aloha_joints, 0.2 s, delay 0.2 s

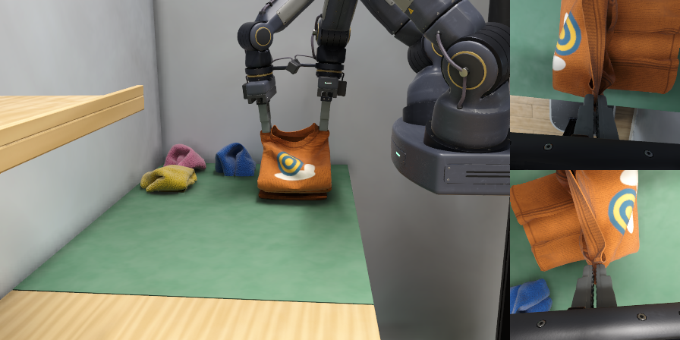R joints -12 46 5 91 -30 60 -135, 480 -107 960, -10 -8 -99, 14 99 -9, 3. L joints -38 53 19 100 -43 54 84, 338 -110 962, 9 7 -99, -1 -100 -7, 3. Torso joints 585. Base. Camera 350 1221 1192, 12 -96 -25, -99 -12 -2
[-0.657, 0.933, 0.328, 1.750, -0.756, 0.944, 1.462, 0.03, -0.207, 0.811, 0.094, 1.585, -0.526, 1.045, -2.362, 0.03, 0.585, 0.000, 0.000, 0.000]

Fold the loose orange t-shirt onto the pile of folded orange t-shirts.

[-0.751, 1.134, 0.330, 1.516, -0.761, 1.045, 1.489, 0.05, -0.103, 0.804, 0.037, 1.627, -0.538, 0.955, -2.455, 0.00, 0.585, 0.000, 0.000, 0.000]
